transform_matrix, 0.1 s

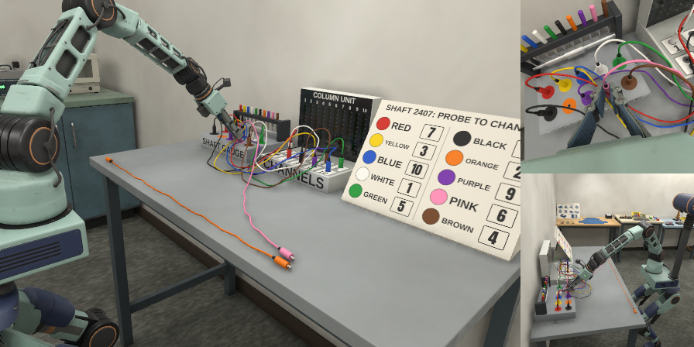R 724 211 86, 64 -9 -76, -14 -99 0, 12. Base. Camera -111 -848 402, 63 70 -33, 75 -66 3
matrix: 0.755 -0.136 0.642 0.724 -0.103 -0.991 -0.089 0.211 0.648 0.001 -0.762 0.086; gripper: 0.012
base: 0.000 0.000 0.000

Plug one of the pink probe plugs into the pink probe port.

matrix: 0.771 -0.136 0.623 0.721 -0.100 -0.991 -0.091 0.212 0.629 0.008 -0.777 0.066; gripper: 0.000
